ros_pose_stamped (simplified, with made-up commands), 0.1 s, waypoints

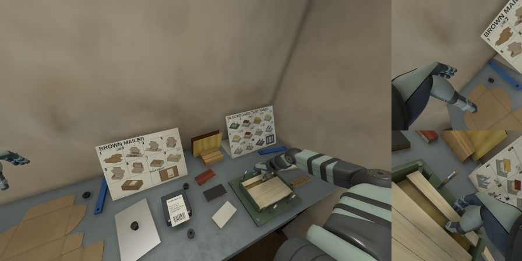R 399 -532 55, -23 1 -97, 97 2 -23, 31, tips 13 17 104, 20 61 105, 6 62 106, -8 34 54. L 583 404 357, 0 0 -100, -100 0 0, 81, tips 13 10 103, 18 -89 104, 3 -89 105, -11 -90 102. Base. Head -22 37. Camera 135 -34 717, 74 -30 -60, -38 -93 0
right_pose: {position: {x: 0.3987, y: -0.5324, z: 0.0547}, orientation: {x: -0.695, y: -0.710, z: 0.078, w: 0.086}}
right_gripper: {position: 0.0313}
right_thumb: {thumb_x: 0.0131, thumb_y: 0.0174, thumb_z: 0.1041}
right_index: {index_x: 0.0202, index_y: 0.0610, index_z: 0.1052}
right_middle: {middle_x: 0.0058, middle_y: 0.0617, middle_z: 0.1058}
right_ring: {ring_x: -0.0084, ring_y: 0.0338, ring_z: 0.0544}
left_pose: {position: {x: 0.5829, y: 0.4036, z: 0.3575}, orientation: {x: 0.707, y: -0.707, z: -0.001, w: 0.001}}
left_gripper: {position: 0.0806}
left_thumb: {thumb_x: 0.0126, thumb_y: 0.0103, thumb_z: 0.1033}
left_index: {index_x: 0.0178, index_y: -0.0890, index_z: 0.1043}
left_middle: {middle_x: 0.0034, middle_y: -0.0895, middle_z: 0.1053}
left_ring: {ring_x: -0.0106, ring_y: -0.0901, ring_z: 0.1021}
base: {forward: 0.0000, left: 0.0000, turn_left: 0.000}
head: {pan: -0.388, tilt: 0.647}

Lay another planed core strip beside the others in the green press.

right_pose: {position: {x: 0.3998, y: -0.5305, z: 0.0582}, orientation: {x: -0.687, y: -0.702, z: 0.129, w: 0.136}}
right_gripper: {position: 0.0309}
right_thumb: {thumb_x: 0.0132, thumb_y: 0.0172, thumb_z: 0.1041}
right_index: {index_x: 0.0202, index_y: 0.0613, index_z: 0.1051}
right_middle: {middle_x: 0.0058, middle_y: 0.0610, middle_z: 0.1057}
right_ring: {ring_x: -0.0084, ring_y: 0.0338, ring_z: 0.0553}
left_pose: {position: {x: 0.5816, y: 0.4043, z: 0.3581}, orientation: {x: 0.707, y: -0.707, z: 0.000, w: 0.000}}
base: {forward: 0.0005, left: -0.0005, turn_left: 0.000}
